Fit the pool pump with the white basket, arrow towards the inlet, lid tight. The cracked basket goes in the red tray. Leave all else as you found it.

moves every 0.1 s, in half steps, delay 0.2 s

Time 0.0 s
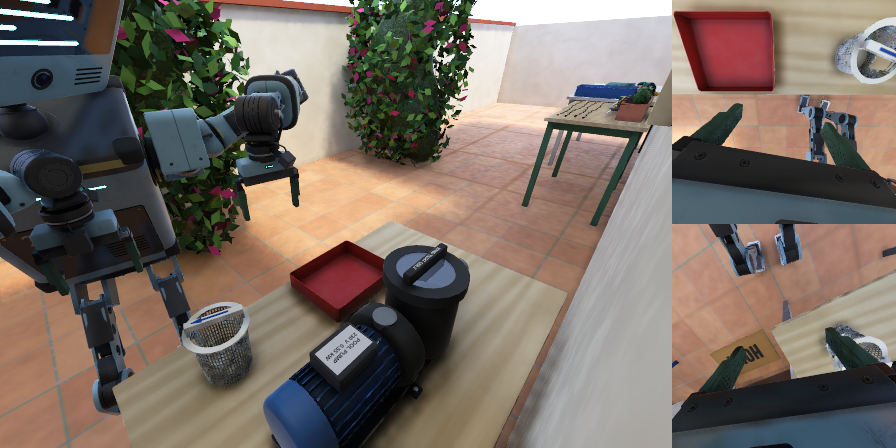C530 R389594365500600500585500552110e342547304 L464582409500600501415500448110e468525486

hold
R500494500 L500494500
R500482500e501496503 L500482500e497480501
R500464500498500499500e500488504 L500464500498500499500e496464502
R500452500e499474506 L500450500e498456503
R500446500e496464507 L500446500e499454502
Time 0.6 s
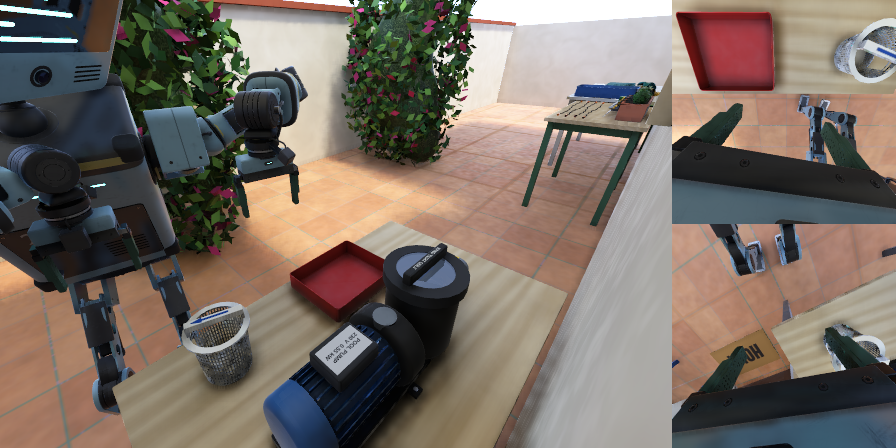C530 R389591365500600500585500552110e342547304 L464579409500600501415500448110e468523486

R500452500e494462506 L500454500e499456502
R500462500500500500500e494464506 L500462500500500500500e499460502
R500464500e494466506 L500464500e501464503
R500466500e493466508 L500464500e502464501
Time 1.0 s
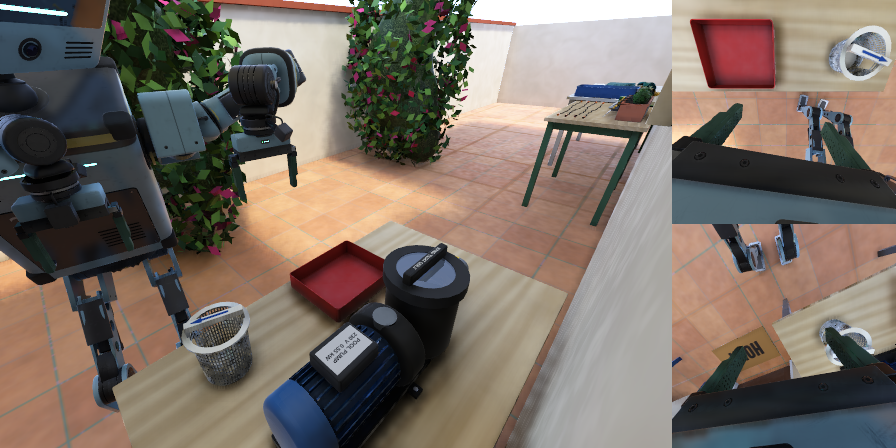C530 R389580365500600499585500552110e341540306 L463568409500600500415500448110e467513486

R500466500e490466508 L500466500e502462501
R500468500e490468508 L500468500e503460499
R500476500e488472509 L500478500e505460496
R500494500502500501500e490490506 L501494498502500501500e506474494
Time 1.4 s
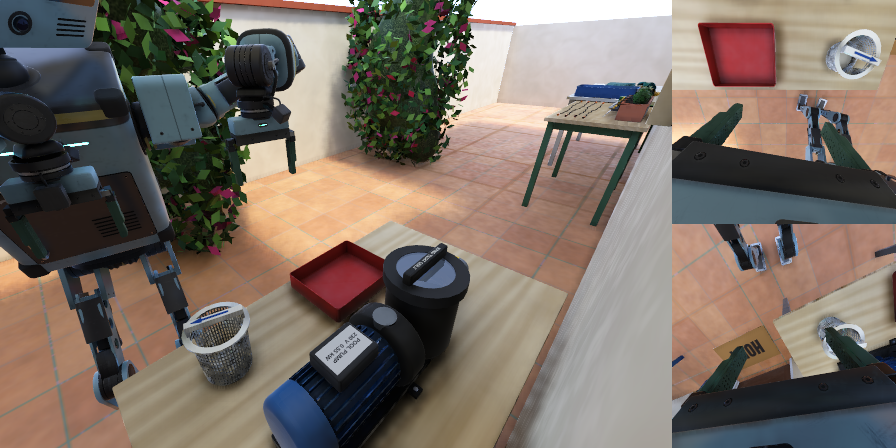C530 R389573365500600499585500552110e340532307 L464560409500600500415500448110e468505486

hold
hold
hold
hold
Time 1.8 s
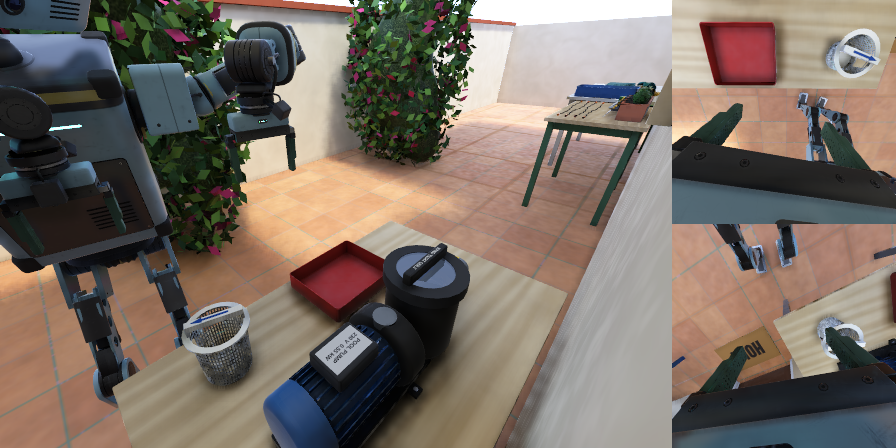C530 R389572365499600500585500552110e338529309 L464559409499600501415500448110e469499485

R500498500
B500501500
B501504501
B501507502
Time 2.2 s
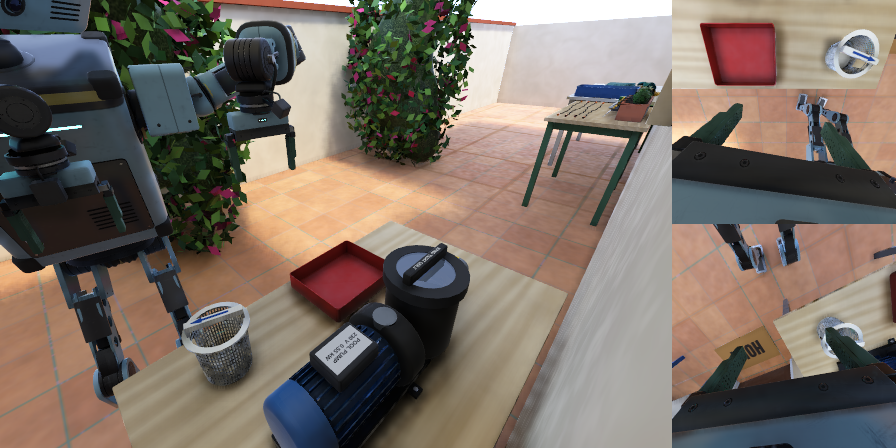C530 R389571365500600500585500552110e338529309 L464559409500600501415500448110e468499485

L502500501 B502510503
B502513504
B503515505
B503518505
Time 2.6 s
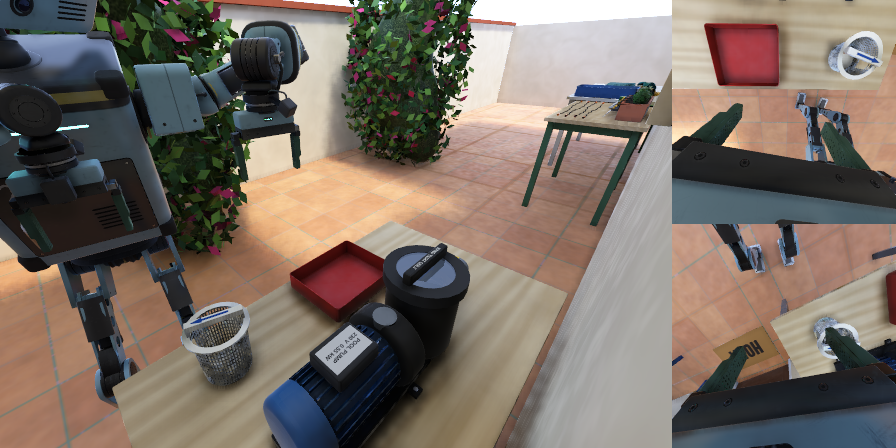C530 R392571366500600500585500553110e341529310 L467559411500600501415500447110e471499487

B504521506
B504523507
B504525507
B505528508
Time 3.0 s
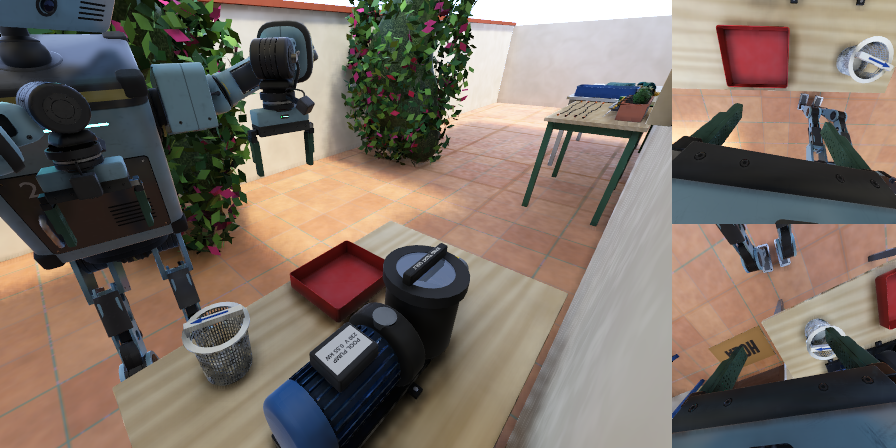C530 R401571370500600500584500554110e350529313 L475559416500600501416500446110e477499492

B505530509
B506531509
B506533509
B506535510
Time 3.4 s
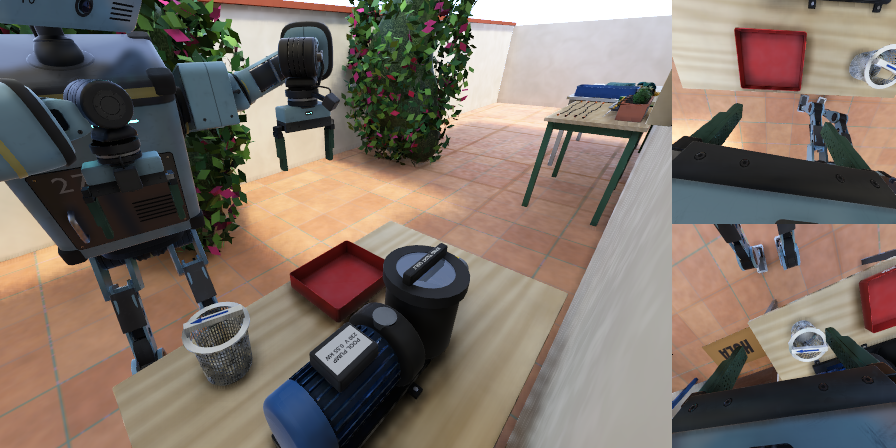C530 R414571377500600500583500556110e364529317 L487559424500600501417500444110e486499500

B506536511
B506537511
B507539511
B507539511
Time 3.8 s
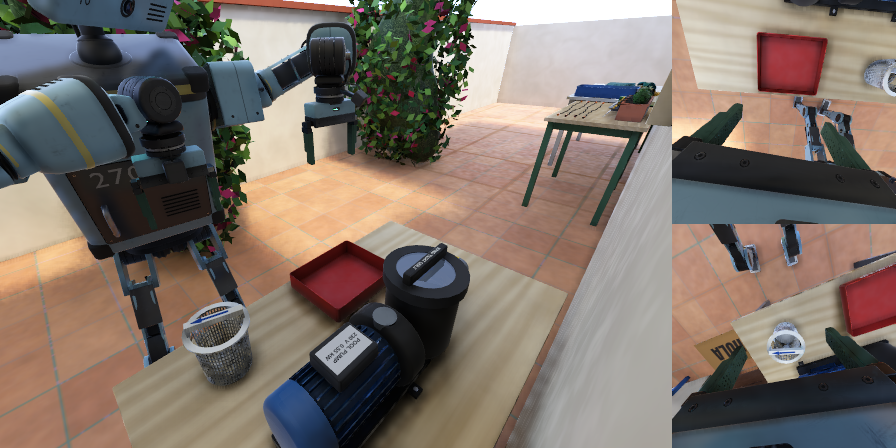C530 R430571385500600500581500559110e381529324 L501559435500600501419500441110e498499510

B507539511
B507540512
B507540512
B507539512
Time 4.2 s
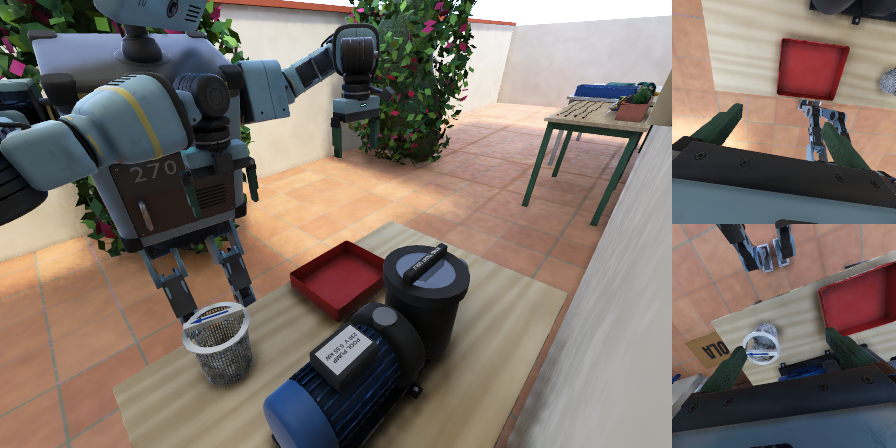C530 R447571394500600500579500561110e401529332 L517559446500600501421500438110e511499522

B506539511
B506539511
B506538511
B507536511
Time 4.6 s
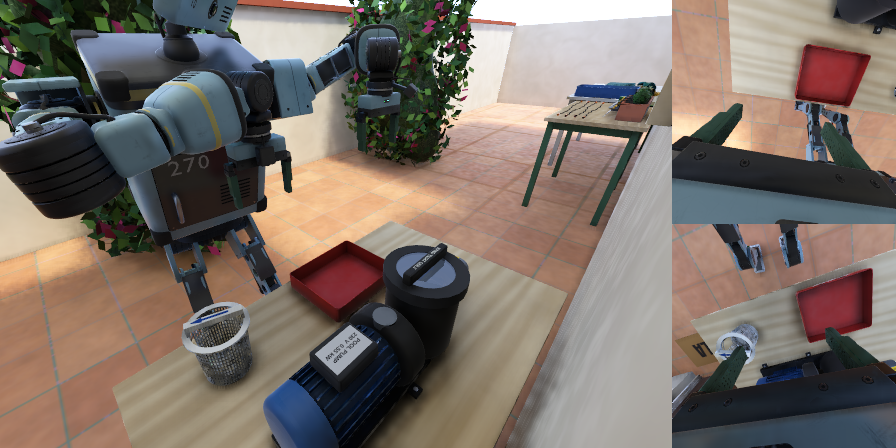C530 R464571405500600500577500564110e420529340 L532559459500600501423500436110e524499534

B507535510
B506534510
B505533509
B505531509
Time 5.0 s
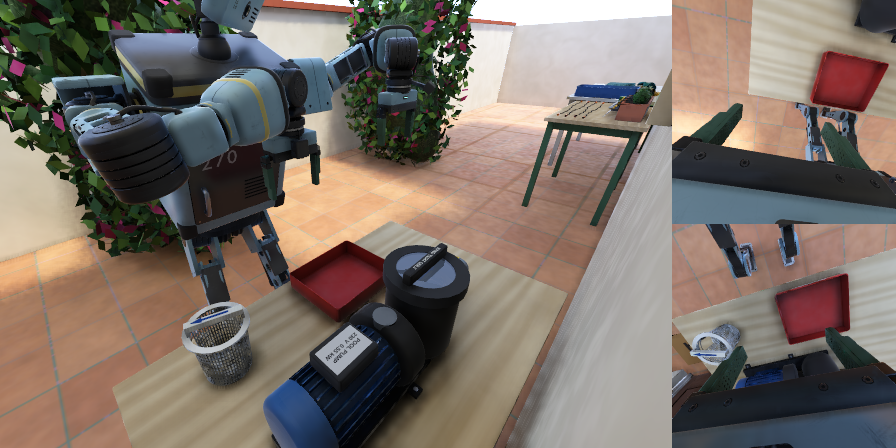C530 R480571414500600500575500567110e438529349 L546559471500600501425500433110e535499546

B505528508
B505526508
B504524507
B504521506
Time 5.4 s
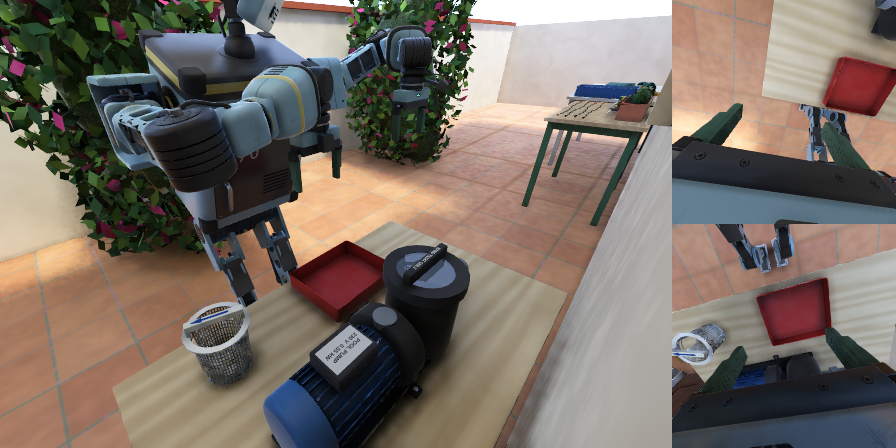C530 R491571423500600500573500568110e453529357 L555559481500600500427500432110e544499557

B503519505
B503516505
B503514504
B502511503
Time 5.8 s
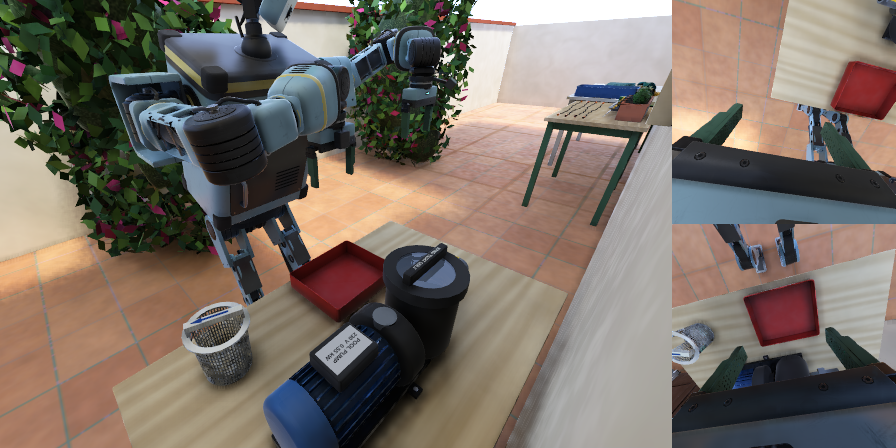C530 R501571430500600500571500570110e463529363 L564559489500600500429500430110e551499564

B501508502
B501505502
hold
hold
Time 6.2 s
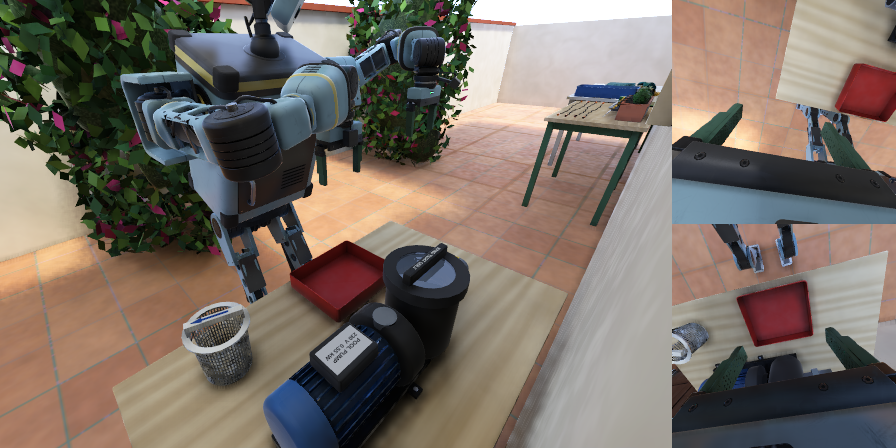C530 R505571433500600500571500571110e468529366 L568559493500600500429500429110e554499568

hold
hold
hold
hold
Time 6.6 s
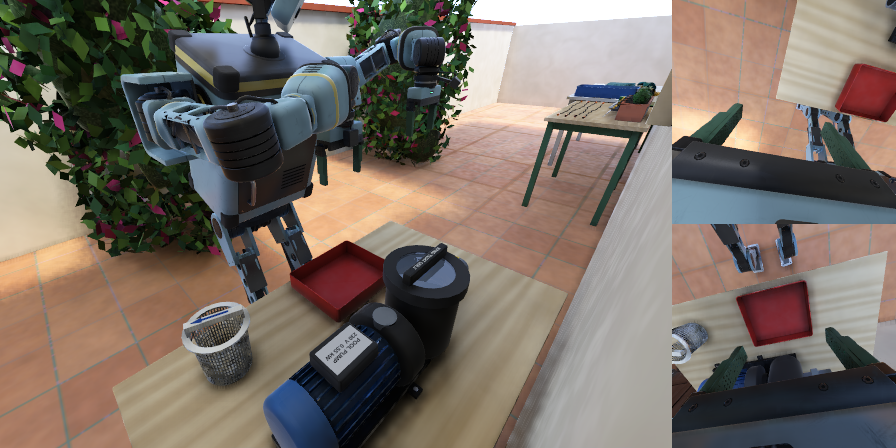C530 R505571432500600500571500571110e469529366 L568559493500600501429500429110e554499569

R491506476500522500490e477478480 L507508527500500500490e478502522
R481510454500544500479e458472461 L514516555498500499474e454500543
R477510445500554500500e448488458 L516520575e430480547
R477510445500554500488e449502461 L517526585501500498471e423468540
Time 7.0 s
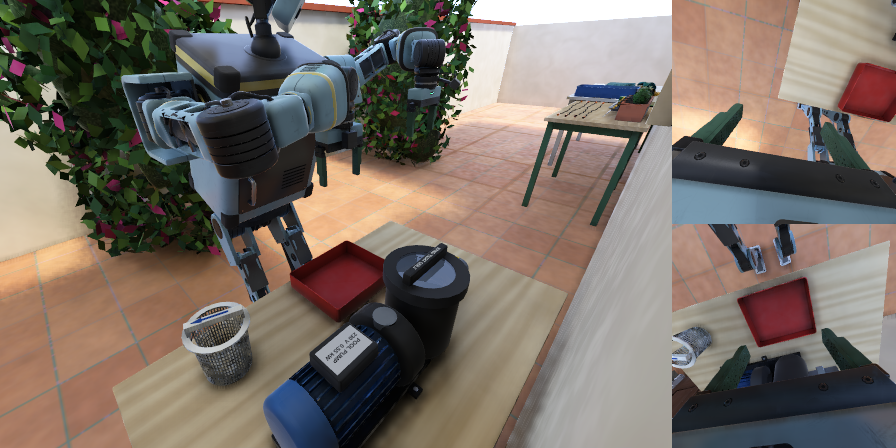C530 R504572429500600500578500562094e467527364 L569560497499600500429500429102e553499570

R476512442500556500500 L519540586
R474514438500558500489 L519556578502500501489
R475512436500560500500 L508556530502506501500
R475514436500560500489 L494546464500516500500
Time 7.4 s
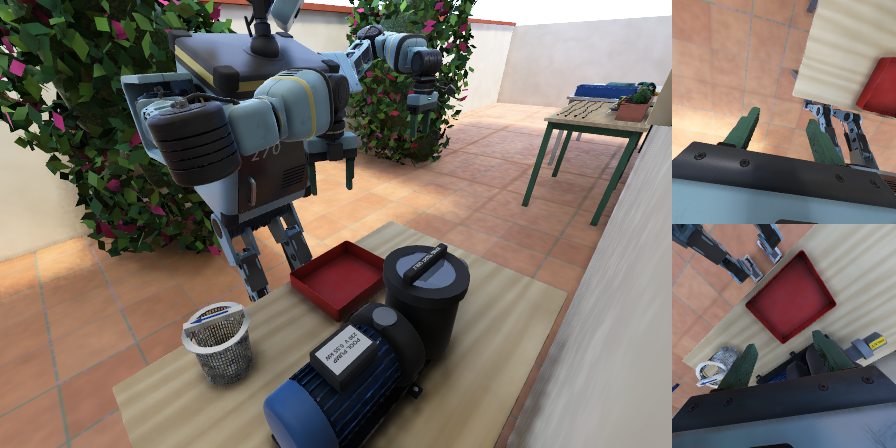C530 R499574417500600500597500525070e456526356 L573567514500600499429500429060e537495580

R477514437500560500500 L484530416500526500500
R477514437500558500491 L482512401503528499500
R481510449500548500500 L482502413502524501500
R485506466500534500500 L486500434500518500500
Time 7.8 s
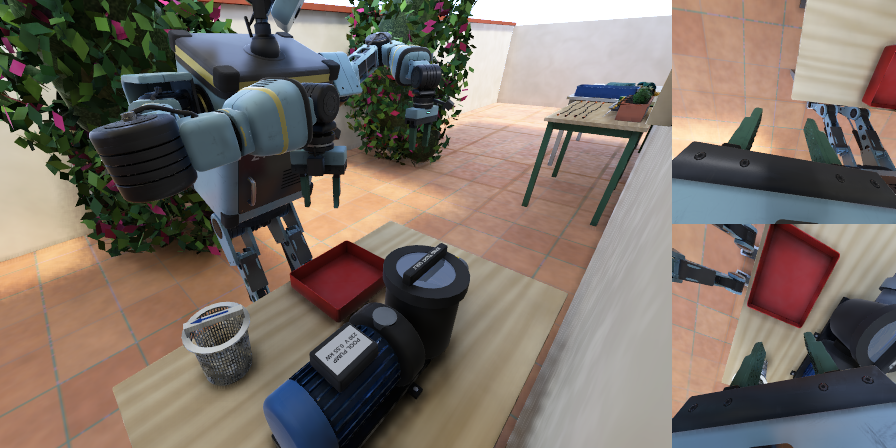C530 R493577403500600500598500480048e442528348 L571575505500600500420500440059e544500578

R490504478500524500500 L490500450500514500500
R492504479500520500500 L490502454499514502500e553646450
R493504480500518500500e480494495 L490502450499514502500e546634430
R495502488 L487500432500520500500e549610406
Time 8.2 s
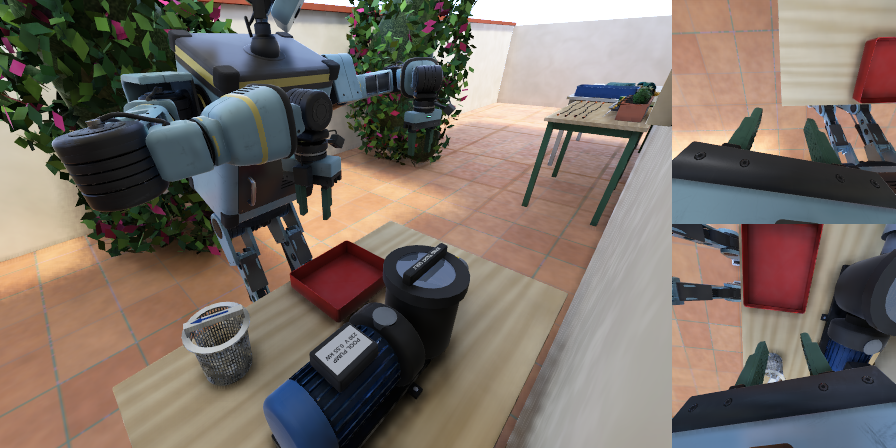C530 R490579396500600500590500456046e433530345 L568575492500600500413500452059e562525569

L483500415500524500497e548574387
L481500403500528500500e547540381
L479498397500530500500e540512384
L479500395500530500500e534494388
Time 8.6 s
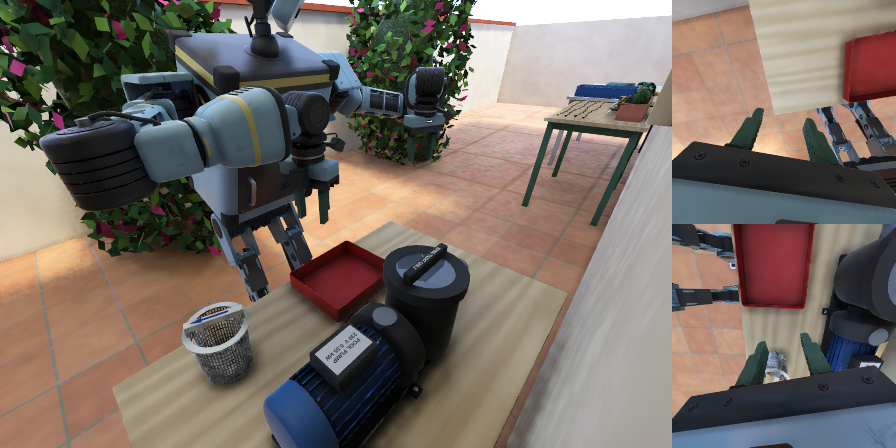C530 R489579394500600500587500450046e430529344 L565575476500600500406500466056e572549550

L480498393498530499500e526478392
L479498395500532500500e521468398
R500500500500502500500 L480498396500532500500e513458403
L479500395497530501500e507452406
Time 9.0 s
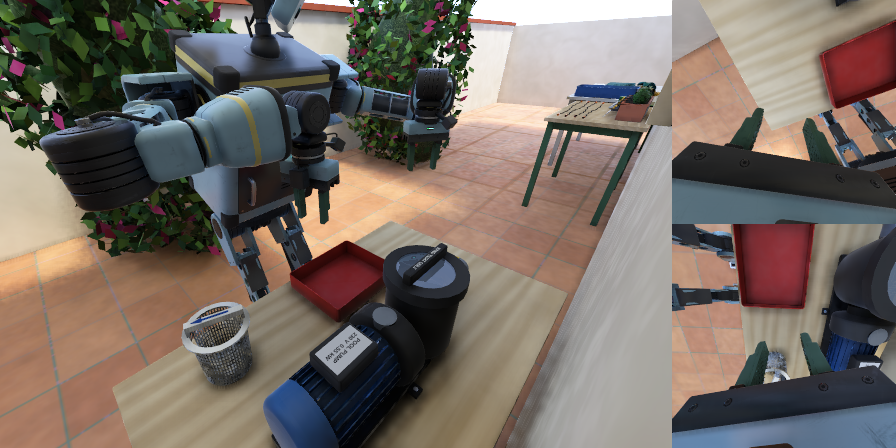C530 R489579394500600500587500450046e430529344 L561575453500600500401500489056e580549525

R500500500500500500500 L480498393497530501497e500446409
L480498393497530501500e492444407
L479498395497530501500e483458406
L480500396499530502500e475482404
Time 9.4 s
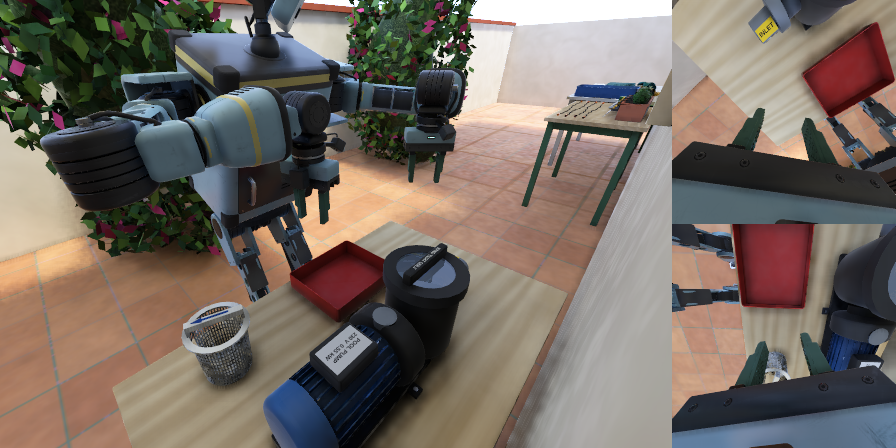C530 R489579394500600500587500450046e430529344 L556575430500600501401500512053e581538503

L480500393499532502500e467494402
L479500395497532501500e459494404
L479500395497530501500
L479500395497530501500
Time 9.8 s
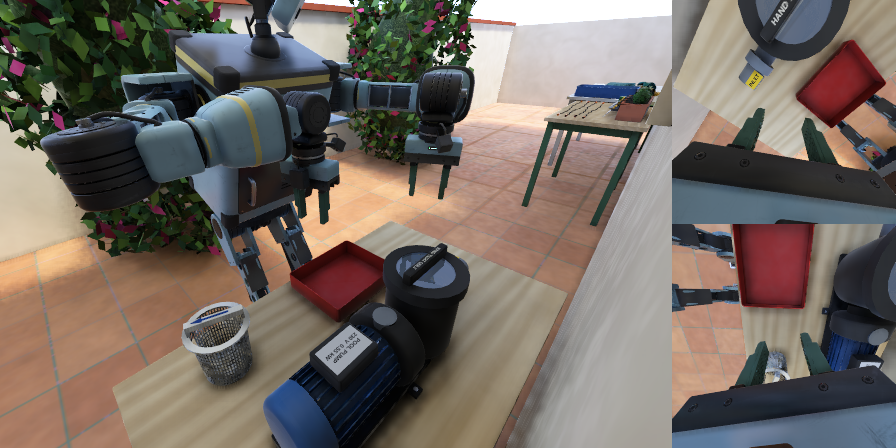C530 R489579394500600500587500450046e430529344 L552575407500600501406499535053e576532482

L479504395498532499497
L480514400498534499500
L483530411499534502500
L488544437499530502500
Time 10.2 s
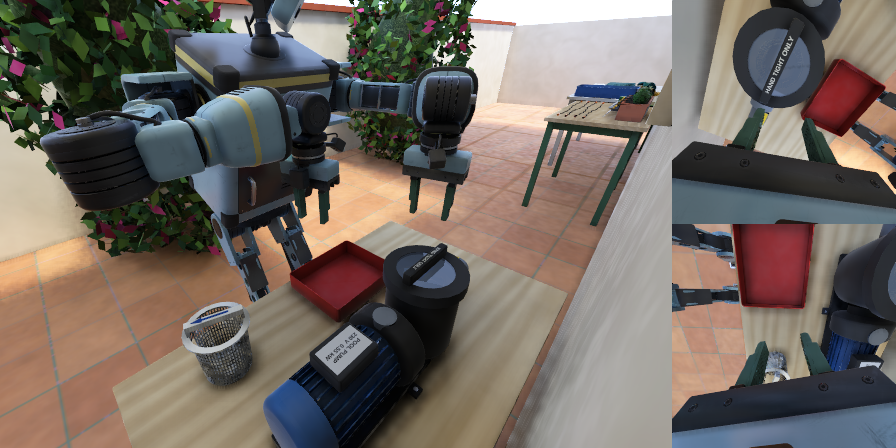C530 R489579394500600500587500450046e430529344 L547575384501600501417500556050e563530461

L494550466497522501500
L500538488497512501500
hold
L500502500
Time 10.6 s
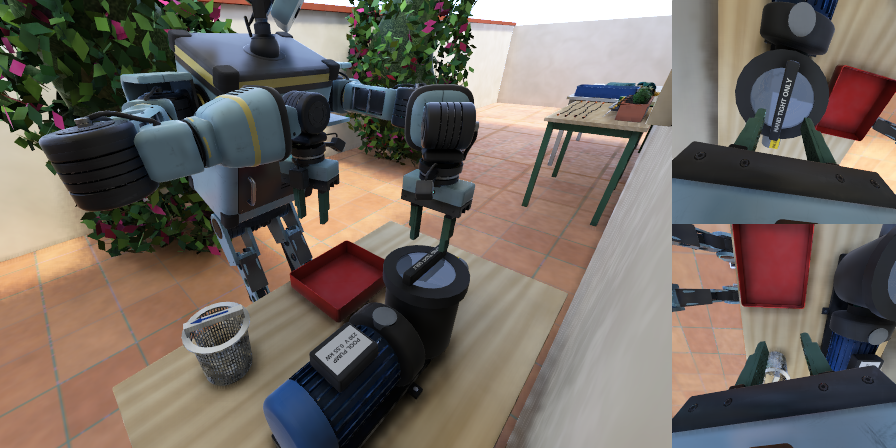C530 R489579394500600500587500450046e430529344 L545583373500600500430500571050e551533449

L500500500500500500500
hold
L500502500500500500496
L499520497
